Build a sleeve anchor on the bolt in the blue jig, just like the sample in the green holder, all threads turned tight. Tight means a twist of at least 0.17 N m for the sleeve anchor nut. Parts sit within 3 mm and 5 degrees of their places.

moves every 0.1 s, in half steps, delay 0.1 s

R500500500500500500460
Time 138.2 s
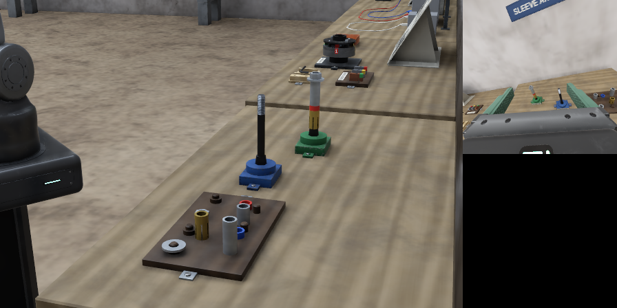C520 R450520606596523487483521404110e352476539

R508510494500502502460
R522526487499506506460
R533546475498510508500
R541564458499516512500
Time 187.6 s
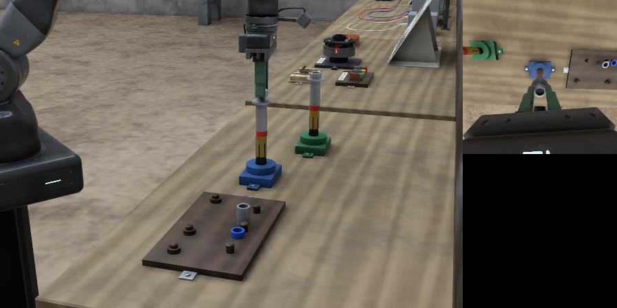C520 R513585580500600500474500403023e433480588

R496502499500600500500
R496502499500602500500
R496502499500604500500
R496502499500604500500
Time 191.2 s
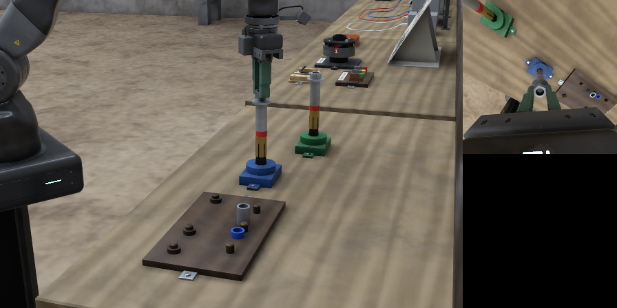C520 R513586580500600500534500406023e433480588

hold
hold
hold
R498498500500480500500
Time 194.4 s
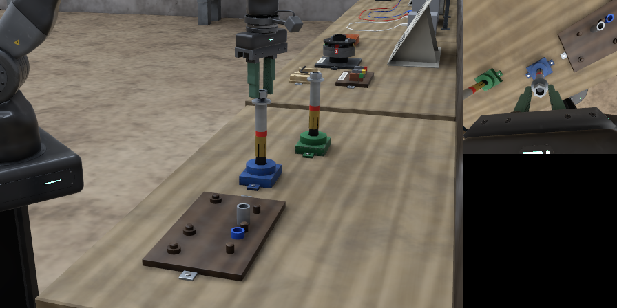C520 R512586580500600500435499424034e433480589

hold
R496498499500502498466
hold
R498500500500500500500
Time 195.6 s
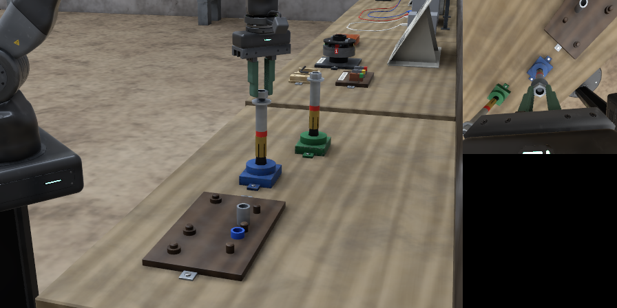C520 R512585580500600500407500464023e433480588

R498500500500608500500
R496500499500608500500
R496500499500606500500
R498500500500606500500
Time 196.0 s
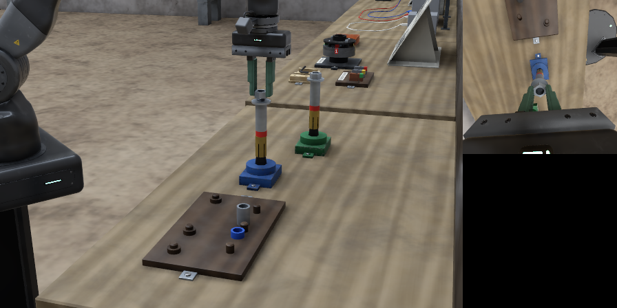C520 R512586580500600500410500543023e433480588

R498500500500608500500
R498500500500608500500
R496500501500608500500
R496500501500608500500
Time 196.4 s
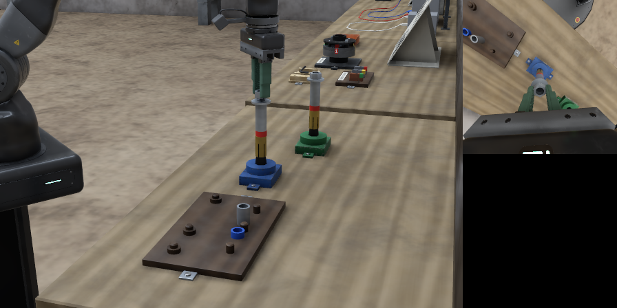C520 R512586580500600500471500596023e433480588

R498500500500606500500
R498500500502606500500
R498500500502608500500
R496500501500608500500
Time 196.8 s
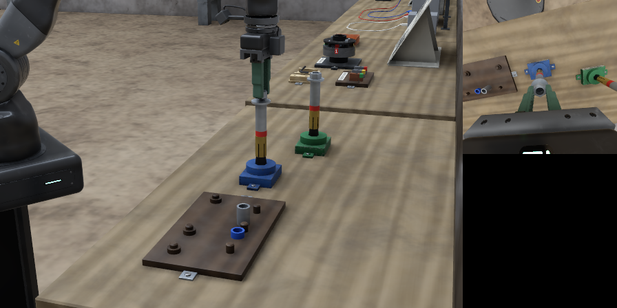C520 R512586580500600500550500586023e433480588

R496500501500606500500
R498500500502606500500
R498500500502608500500
R498500501500608500500
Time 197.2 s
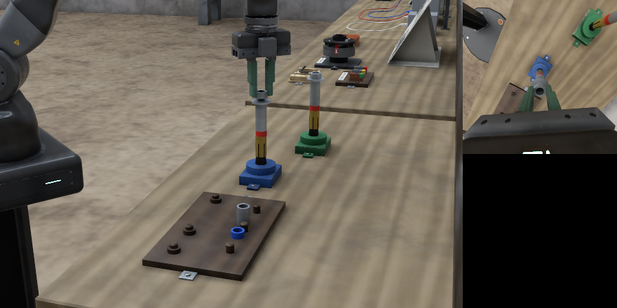C520 R512586579500600500599500512023e433480588

R498500501500606500500
R498500500502606500500
R498500500502608500500
R496500501500604500500
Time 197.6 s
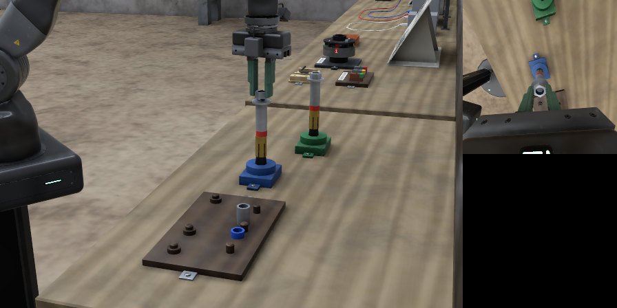C520 R512586579500600500582500443023e433480588

R496500501500596500500
R498500501500572500500
R498500500502534500500
hold
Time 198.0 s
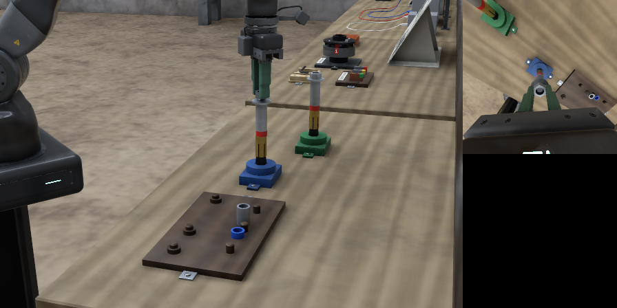C520 R512586580500600499534499406023e433480589

hold
hold
R498500501500500500511
hold
hold
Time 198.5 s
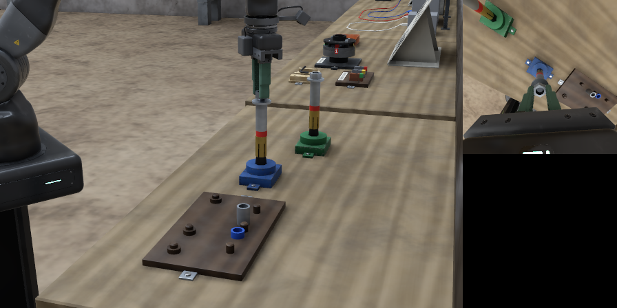C520 R512586580500600500533499406023e433480589

hold
hold
hold
R498498500500478500500
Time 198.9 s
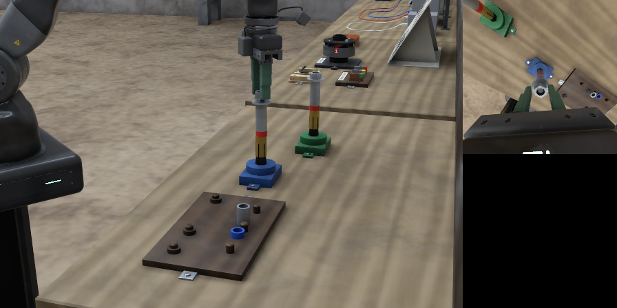C520 R512586580500600500533500406034e433480589

R498498500500442500500
R498498500500414500500
R498498500500400500500
R498498500500394500500
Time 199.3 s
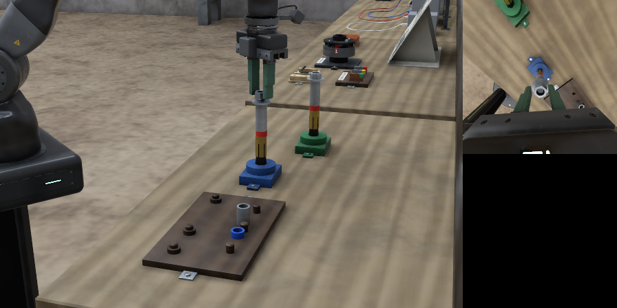C520 R512586580500600500574500433034e433480589

R498498500500392500500
R496498499502394500500
R496500499502394500500
R498500500500392500500
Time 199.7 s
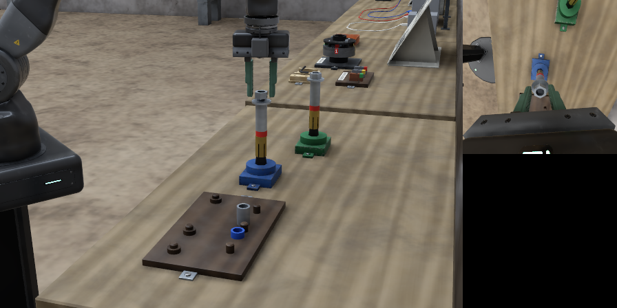C520 R512586580500600500600500498034e433480588

R498498500500392500500
R498498500500394500500
R498498500500394500500
R498498500500392500500
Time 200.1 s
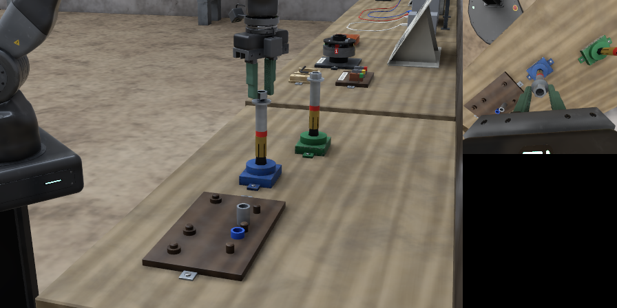C520 R512586580500600500569500572034e433480588

R498498500500392500500
R498500500500394500500
R498500500500394500500
R498498500500392500500
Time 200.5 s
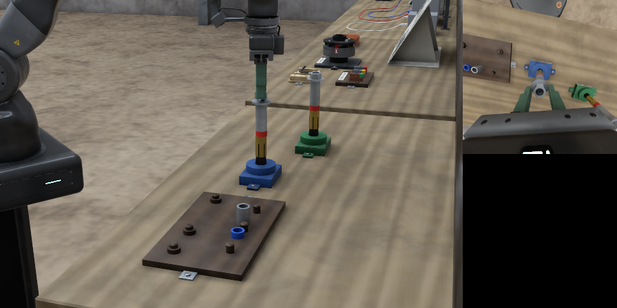C520 R512586580500600500484500599034e433480588

R498498500500392500500
R498498501500394500500
R498498501500394500500
R496498499500392500500
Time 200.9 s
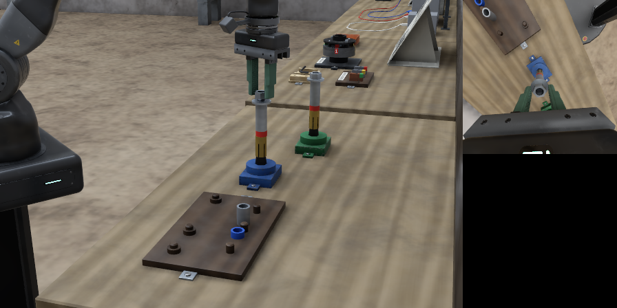C520 R512586580500600500423500564034e433480589

R496500499500392500500
R498500500500394500500
R498498500502394500500
R498498500502396500500
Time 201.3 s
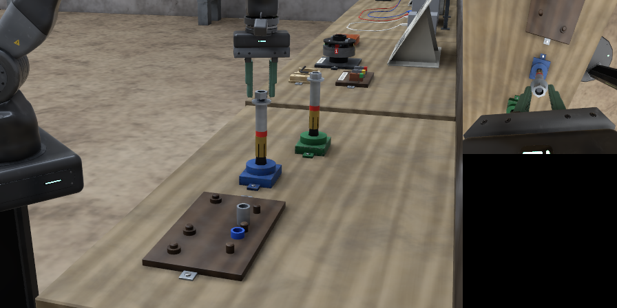C520 R512586580499600500403499476034e433480588

R498498500500404498500
R498498500500428498500
R498498500500466500500
hold
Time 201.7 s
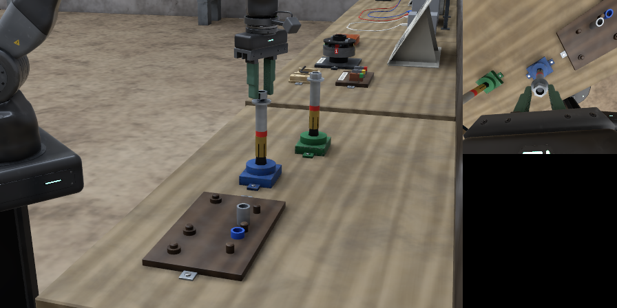C520 R512586580500600500433500426034e433480588

hold
R496498499500502500466
hold
hold
hold
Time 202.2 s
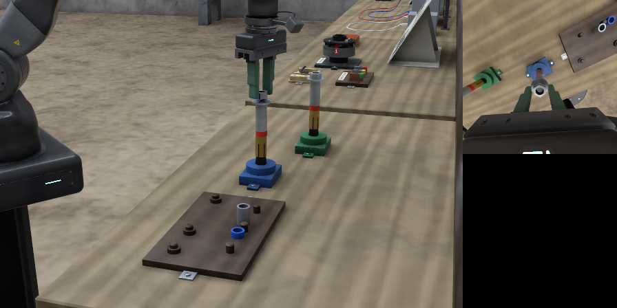C520 R512586580499600500435500424034e433480588

hold
hold
R498500500500520498500
R498500500500558498500
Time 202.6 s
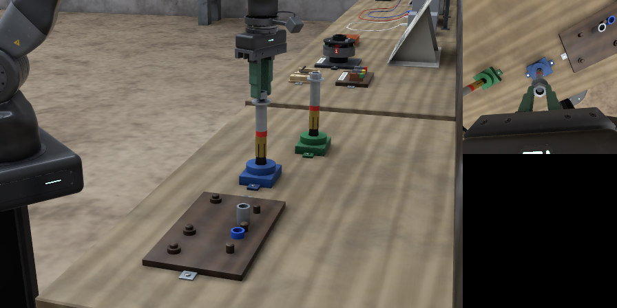C520 R512586580500600500433500426023e433480588

R500500500500586500500
R500500500500600500500
R498500500500606500500
R498500500500606500500
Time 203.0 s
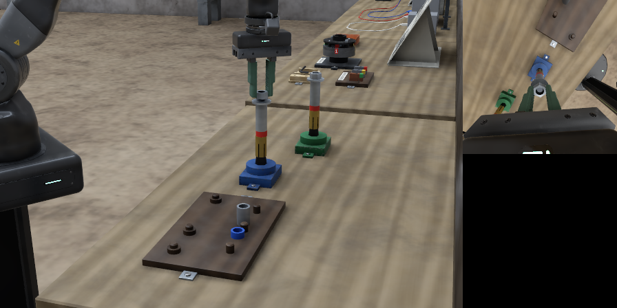C520 R512586580500600500401500483023e433480588

R498500500500606500500
R496500499498608500500
R496500499498608500500
R496500499500608500500
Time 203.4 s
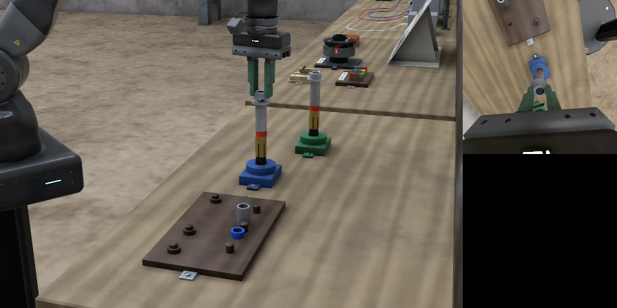C520 R512586580500600500421500561023e433480588

R496500499500606502500
R498500500500606502500
R498500500500608502500
R496500499500608500500
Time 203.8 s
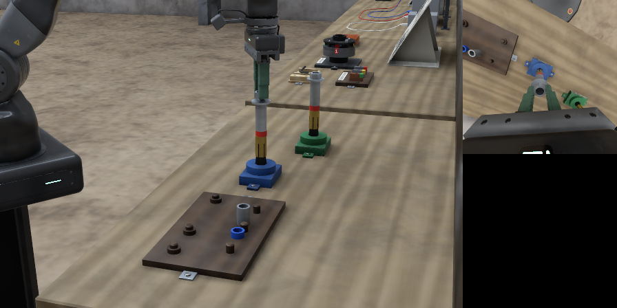C520 R513586580500600500491500600023e433480588

R496500499500606500500
R496500501500606502500
R496500501501608502500
R496500499502608500500
